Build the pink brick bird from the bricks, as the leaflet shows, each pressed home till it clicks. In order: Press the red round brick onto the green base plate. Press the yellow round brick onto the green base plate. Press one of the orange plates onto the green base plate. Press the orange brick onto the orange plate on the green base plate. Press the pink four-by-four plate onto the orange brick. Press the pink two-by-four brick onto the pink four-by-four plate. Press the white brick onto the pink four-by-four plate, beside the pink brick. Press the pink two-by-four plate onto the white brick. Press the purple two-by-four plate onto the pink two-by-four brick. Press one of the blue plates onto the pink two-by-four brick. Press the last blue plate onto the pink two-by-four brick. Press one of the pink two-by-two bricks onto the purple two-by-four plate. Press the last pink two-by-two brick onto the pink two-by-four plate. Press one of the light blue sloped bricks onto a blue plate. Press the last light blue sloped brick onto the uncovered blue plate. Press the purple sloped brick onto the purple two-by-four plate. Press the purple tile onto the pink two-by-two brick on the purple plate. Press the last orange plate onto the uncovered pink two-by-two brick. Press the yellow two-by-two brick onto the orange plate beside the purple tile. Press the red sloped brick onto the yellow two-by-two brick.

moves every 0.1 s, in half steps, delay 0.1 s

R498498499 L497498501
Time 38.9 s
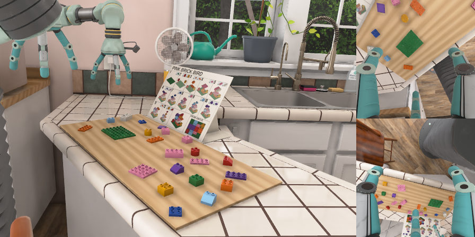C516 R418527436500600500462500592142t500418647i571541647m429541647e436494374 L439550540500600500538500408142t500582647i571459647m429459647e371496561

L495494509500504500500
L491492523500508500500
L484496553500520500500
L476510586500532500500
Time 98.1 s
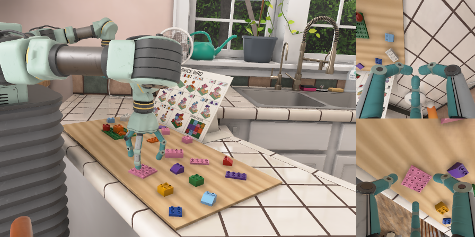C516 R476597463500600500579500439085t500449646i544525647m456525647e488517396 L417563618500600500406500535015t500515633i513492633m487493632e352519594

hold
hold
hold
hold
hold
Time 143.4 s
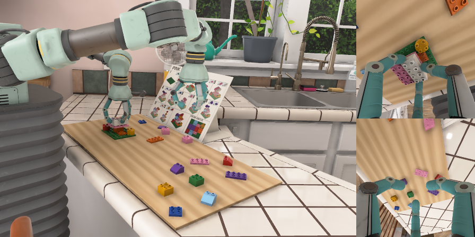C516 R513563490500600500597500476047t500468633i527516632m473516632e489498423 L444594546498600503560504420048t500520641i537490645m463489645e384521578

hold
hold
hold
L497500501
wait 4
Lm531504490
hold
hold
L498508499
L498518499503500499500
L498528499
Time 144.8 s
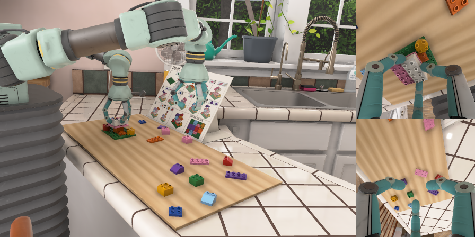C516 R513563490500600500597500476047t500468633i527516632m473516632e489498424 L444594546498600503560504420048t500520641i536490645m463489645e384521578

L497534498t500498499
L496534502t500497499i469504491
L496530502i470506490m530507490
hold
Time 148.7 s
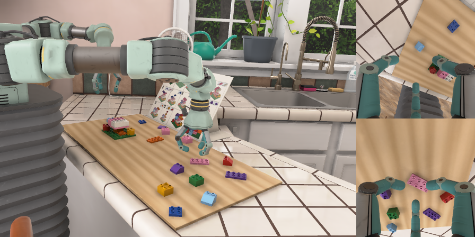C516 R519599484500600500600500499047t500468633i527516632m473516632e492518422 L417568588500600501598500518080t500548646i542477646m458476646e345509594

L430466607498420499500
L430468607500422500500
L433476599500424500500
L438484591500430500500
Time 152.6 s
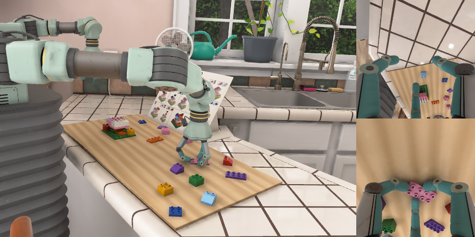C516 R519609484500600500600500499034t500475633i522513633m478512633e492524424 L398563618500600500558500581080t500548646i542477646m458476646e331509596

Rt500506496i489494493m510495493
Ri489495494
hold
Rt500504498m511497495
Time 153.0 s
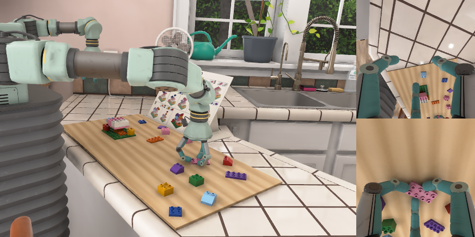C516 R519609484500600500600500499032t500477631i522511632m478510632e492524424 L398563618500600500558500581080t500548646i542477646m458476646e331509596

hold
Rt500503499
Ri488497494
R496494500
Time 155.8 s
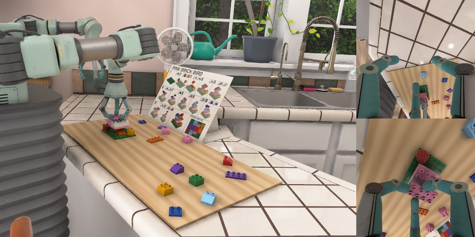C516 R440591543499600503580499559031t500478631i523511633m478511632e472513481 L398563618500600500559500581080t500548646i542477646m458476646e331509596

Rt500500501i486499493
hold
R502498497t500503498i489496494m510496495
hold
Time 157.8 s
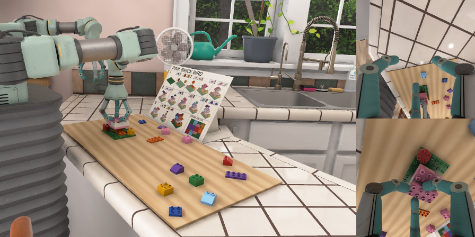C516 R441593543500600499580500559031t500478631i522511632m478510632e471514483 L398563618500600500558500581080t500548646i542477646m458476646e331509596

R499504497
Ri490496494
R500502496
hold
hold
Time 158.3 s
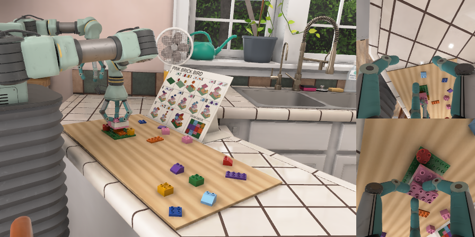C516 R441594543500600499581500559031t500478631i523511632m478510632e471514483 L398563618500600500558500581080t500548646i542477646m458476646e331509596

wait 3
R499500497t500501499i494498497m506499497
R499498497t500501500i499500500m501500500
Rt500498500i501501500m499501500
Rt500497500i503502500m497502500
R499494497t500495500i504502500m496502500
R499490497t500495500i503502500m496503500
R500480496t500495501i502502500
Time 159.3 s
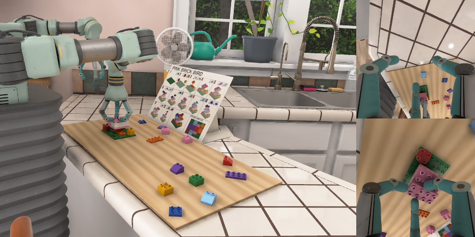C516 R441593543500600499580500559039t500474631i526512632m475512632e470514483 L398563618500600500559500581080t500548646i542477646m458476646e331509596

R500472496i501502500m499502500
R500468496t500498501i500502500
R499470497t500499501m500501501
R499478497
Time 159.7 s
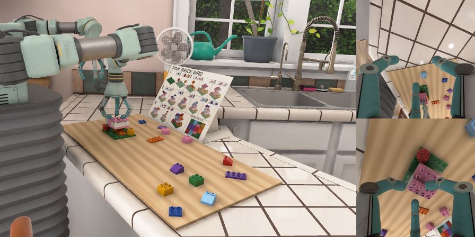C516 R441589543500600499580500559044t500470632i526515632m474514632e471511482 L398563618500600500558500581080t500548646i542477646m458476646e331509596

hold
hold
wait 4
R501496498t500509500i493496500m508496500
R503496499t500513500i490494500m511494500
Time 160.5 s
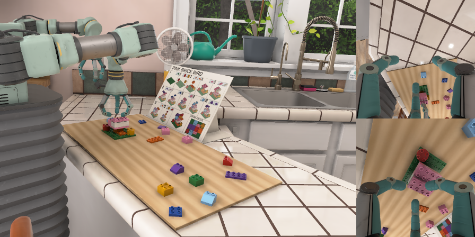C516 R441588543500600499580500559044t500470633i526515632m474514633e470510482 L398563618500600500558500581080t500548646i542477646m458476646e331509596

R507498504t500512500i490494501m511494500
R510500506t500499499i498499499m502499498
R514502508t500503497i493496495m508496495
R514506508t500501500i496498500m503499500
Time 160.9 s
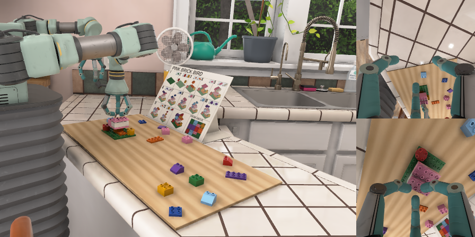C516 R442588544500600499580500559023t500480632i517510632m483509632e470510483 L398563618500600500558500581080t500548646i542477646m458476646e331509596

R510508506i497499501
R505510503t500502501i499500502
Rt500504498i495497497m506496497
R501506498t500502500i500500501m500499500
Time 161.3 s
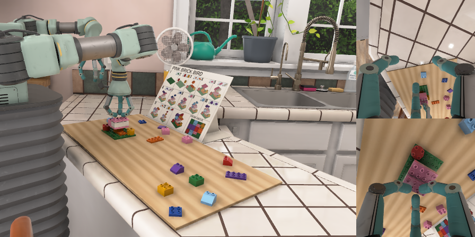C516 R444590546500600499581500559016t500483632i513508632m487508633e470512483 L398563618500600500558500581080t500548646i542477646m458476646e331509596

R501508498t500502499i497498498m503498498
R499514497t500499502i502501502m497502502
R499522497502500501500t500499501
R499530497
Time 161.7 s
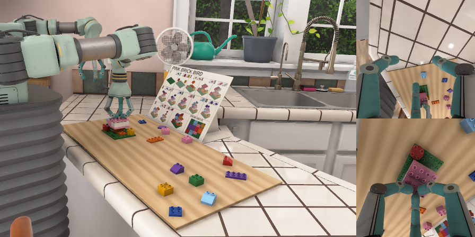C516 R444592546500600499580500559012t500485632i512507632m488507632e470513484 L398563618500600500558500581080t500548646i542477646m458476646e331509596

R500536496
R500544496
R500540496i502501502m498501503
R500534496t500498503m498502503
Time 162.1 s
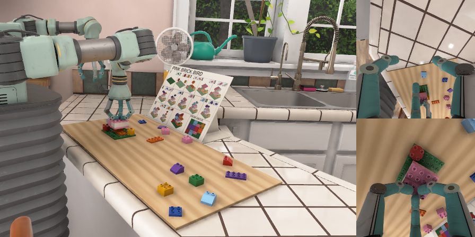C516 R444593546500600501581499559011t500486630i511507630m488506629e470515483 L398563618500600500558500581080t500548646i542477646m458476646e331509596

R500520496t500499502i500499502m501500502
R500506496t500501501i497498500m504499500
R500492496t500503500i495497498m506498499
R500484493
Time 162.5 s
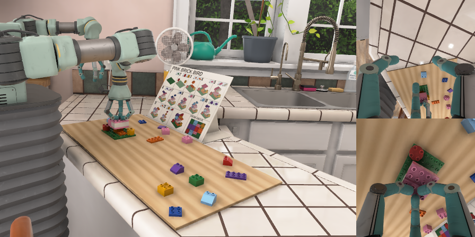C516 R444594546500600500580500559008t500487629i510506629m490505629e470514484 L398564618500600500558500581080t500548646i542477646m458476646e332509595

R499480495i498499500m502499500
Rt500496504i506503505m494503505
Ri506504505m494503504
hold
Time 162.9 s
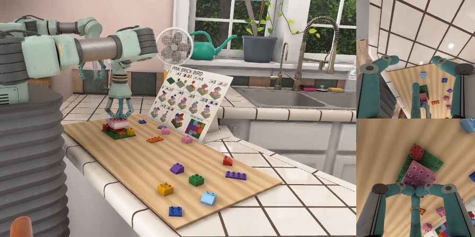C516 R444591546500600500580500559007t500487631i510505630m490506631e470513483 L398563618500600500558500581080t500548646i542477646m458476646e331509596

hold
Rt500499500
hold
hold
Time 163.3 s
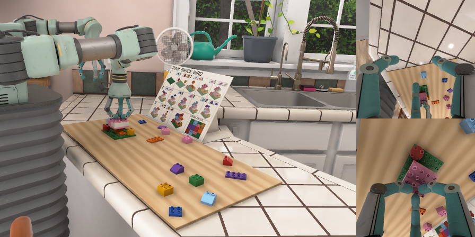C516 R444591546500600500581500559014t500485633i513508633m487507632e470513483 L398563618500600500558500581080t500548646i542477646m458476646e331509596

hold
R502496497
hold
hold
R499498497
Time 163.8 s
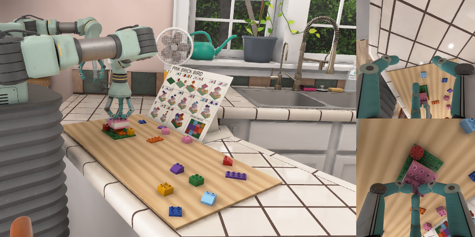C516 R444591546500600500581500559015t500484633i513508633m487507632e470513483 L398563618500600500558500581080t500548646i542477646m458476646e331509596

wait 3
R508488491500502500500t500495500i505502500m496503500
R520480479500506500500t500486501i512507500m488507500
R551474454500512500500t500485501i514508500m486508500
R583476429500520500500
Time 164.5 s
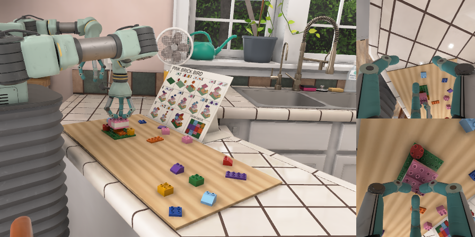C516 R445590545500600500581500558030t500476633i520511633m481511632e472511480 L398563618500600500558500581080t500548646i542477646m458476646e331509596

R609484409500526500500
R621490398500530500500i502501500
R623496394500530500500t500499499
R623498394500530500500t500500499
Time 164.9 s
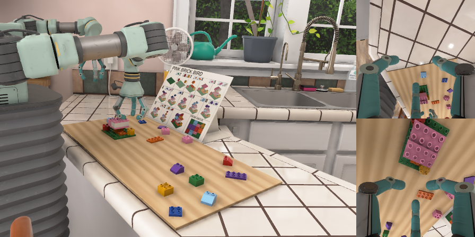C516 R462587531500600500589500546047t500468634i527516633m473516632e483509463 L398563618500600500559500581080t500548646i542477646m458476646e331509596

R623502394500530500500
R624504395500530500500
R623504394498530499500
R623506394498530499500
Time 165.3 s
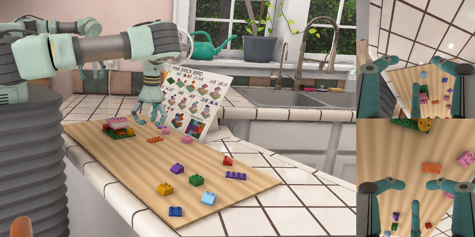C516 R482588515500600501595500530047t500468633i527516633m472516632e489509444 L398563618500600500558500581080t500548646i542477646m458476646e331509596

R623508394498530499500
R624510395500530500500
R624510395500530500500
R623512394500530500500
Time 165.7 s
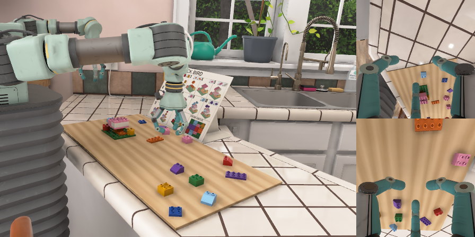C516 R503590498499600500599501514047t500468633i527516633m472516632e492511429 L398563618500600500558500581080t500548646i542477646m458476646e331509596

R623514394499530497500
R623516394499530497500
R622518396499530497500
R621520398500530500500
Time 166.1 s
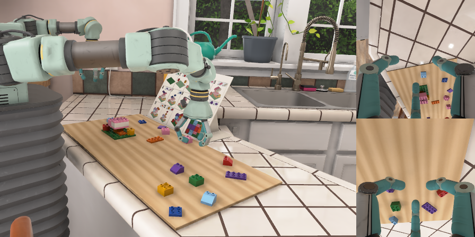C516 R523592481500600500600500497047t500468633i527516633m472516632e492514419 L398563618500600500558500581080t500548646i542477646m458476646e331509596

R613522403500528500500
R602524412500526500500
R575526434499520497500
R550524456
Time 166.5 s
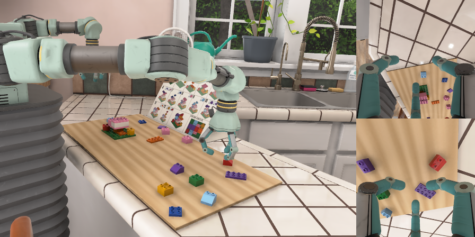C516 R541596466499600500598501482047t500468633i527516633m472516632e492519418 L398563618500600500558500581080t500548646i542477646m458476646e331509596

R523514477499506497500
R509506489
hold
hold
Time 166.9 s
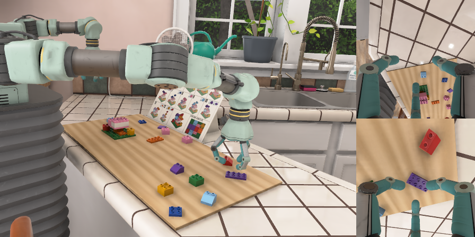C516 R546599462500600500597500477047t500468633i527516633m472516632e492521419 L398563618500600500558500581080t500548646i542477646m458476646e331509596

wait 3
R495496501
R493496503
hold
hold
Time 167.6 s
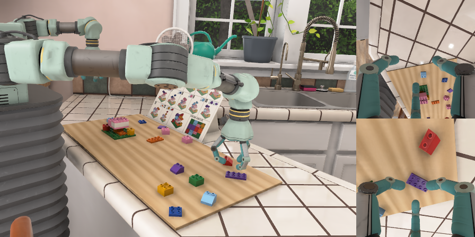C516 R546599462500600500597500477047t500468633i527516633m472516632e492521419 L398563618500600500558500581080t500548646i542477646m458476646e331509596

hold
R496508500
R496522500
R496538500
R496544500
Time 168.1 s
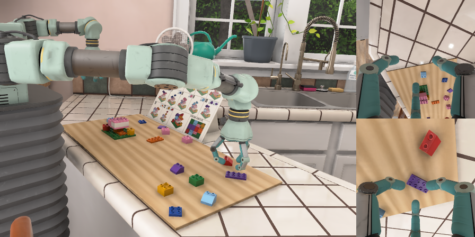C516 R546601462500600500597500478047t500468633i527516633m472516632e492523420 L398563618500600500558500581080t500548646i542477646m458476646e331509596

R496540500
R496530500
hold
hold
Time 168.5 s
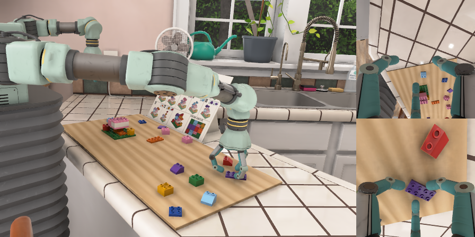C516 R546608463500600500597500478047t500468633i527516633m472516632e492526421 L398563618500600500558500581080t500548646i542477646m458476646e331509596

hold
hold
Rt500504500i496497500m504498500
hold
Ri495497500m504498500
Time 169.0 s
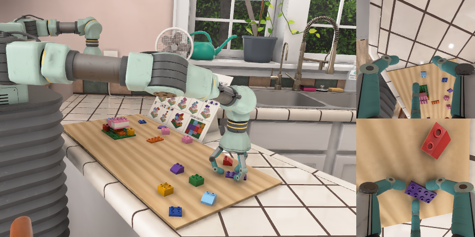C516 R546608463500600500597500478042t500471633i525514633m475515632e492527421 L398563618500600500558500581080t500548646i542477646m458476646e331509596

Rt500506500i495498500m504498500
Rt500506500i495498500m504498500
Ri495498500m504498500
Rt500503500i500500499m500500499
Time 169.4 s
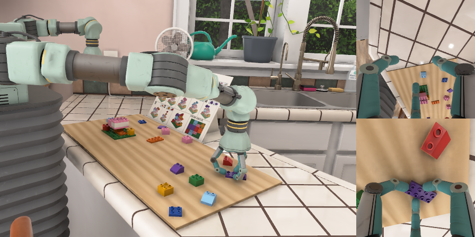C516 R546608463500600500597500478034t500477633i521512634m477513633e492526421 L398563618500600500558500581080t500548646i542477646m458476646e331509596

Rt500500499i496498498m503498498
Rt500503497i492496495m507496496
Rt500505496i489494493m511494494
Ri489494493
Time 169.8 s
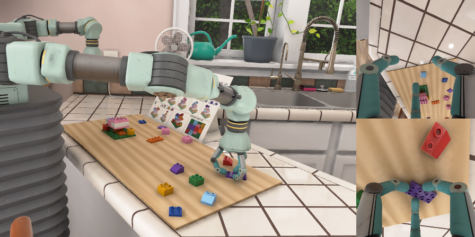C516 R546608463500600500597500477033t500477632i521511633m477512632e492527421 L398563618500600500558500581080t500548646i542477646m458476646e331509596

hold
Ri488496494m512496494
Rt500504498
Rm512497494
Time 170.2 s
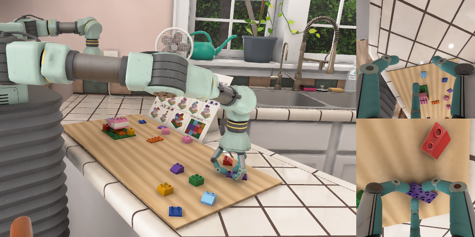C516 R546608463500600500597500478031t500479631i521510632m477511632e492527421 L398563618500600500558500581080t500548646i542477646m458476646e331509596

hold
R496494500
R490478505500502500500t500503498i487498494
R476458516500504500500
R449438542500510500500
R417428567500514500500m513497494
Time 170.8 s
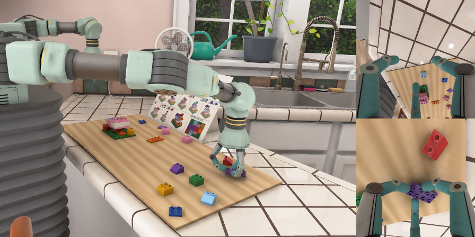C516 R543604465500600500597500475031t500479631i521510633m477511632e492523419 L399563618500600500558500581080t500548646i542477646m458476646e331509596

R392430589500518500500
R381436599500522500500
R377446603500522500500t500502499m513497493
R376454605500524500500i487498493
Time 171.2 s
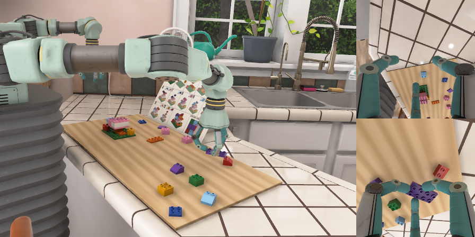C516 R525593480501600500594499465031t500479631i521510633m477511633e492515420 L398563618500600500558500581080t500548646i542477646m458476646e331509596

R375460606500522500500
R375462606499524502500
R373464605499522502500i486498493m514497493
R373468605499522502500
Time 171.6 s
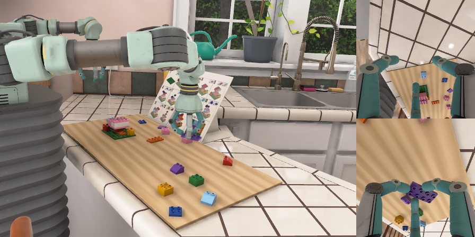C516 R506588498501600499588499453031t500479631i521510633m477511633e491511430 L398563618500600500558500581080t500548646i542477646m458476646e331509596

R372472607500522500500t500501500
R372474607500524500500m513498493
R372478607500524500500
R372480607500524500500
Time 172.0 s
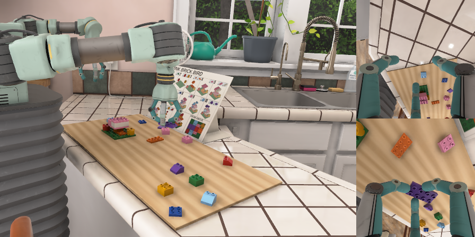C516 R485583515501600499582499442031t500479631i521510633m477511632e488509447 L398563618500600500558500581080t500548646i542477646m458476646e331509596

R372484607500522500500i486499493m514498493
R372486607500522500500
R373490605500522500500
R375494606500524500500
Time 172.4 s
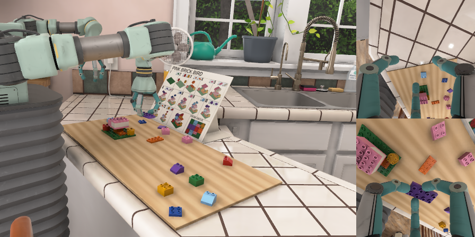C516 R464581533501600498574498433031t500479631i521510633m477511632e481509467 L398563618500600500558500581080t500548646i542477646m458476646e331509596

R373500605500524500500
R376508605501524498500
R381518599501520498500
R393530587501518498500t500500501
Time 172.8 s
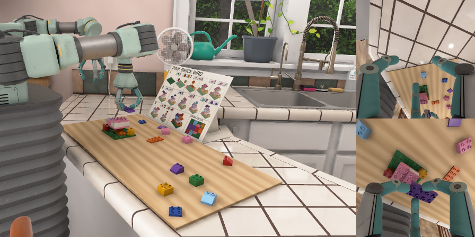C516 R444583551501600497564497423031t500479631i521510633m477511632e467511486 L398563618500600500558500581080t500548646i542477646m458476646e331509596

R422536563500514500500
R452536536
R480526514t500503497i489496494m511495494
hold
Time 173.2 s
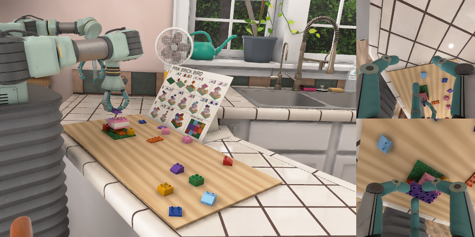C516 R434589559501600496559497420031t500479632i521510633m477511632e458516496 L398563618500600500558500581080t500548646i542477646m458476646e331509596

R499502497503500499500
hold
Rm511496494
hold
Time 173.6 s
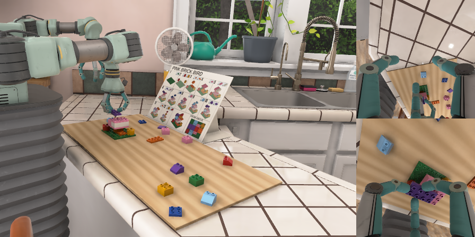C516 R434589560501600497559497419031t500479631i521510633m477511632e458516496 L398563618500600500559500581080t500548646i542477646m458476646e331509595

hold
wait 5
R501498494
hold
hold
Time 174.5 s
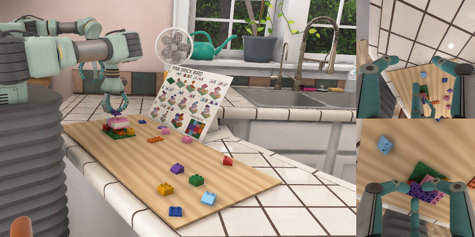C516 R434589559501600498559497419031t500479631i521510633m477511632e458516495 L398563618500600500558500581080t500548646i542477646m458476646e331509596

Rt500503499
hold
hold
hold
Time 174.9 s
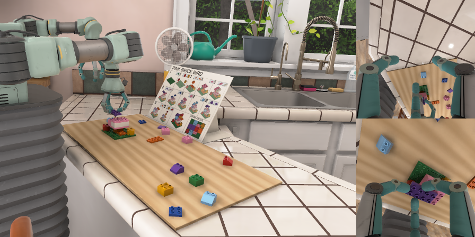C516 R434589559501600498559497419031t500479631i521510633m477511632e458516495 L398563618500600500558500581080t500548646i542477646m458476646e331509596

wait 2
R499504495
R499510495
R499516495
R500516496
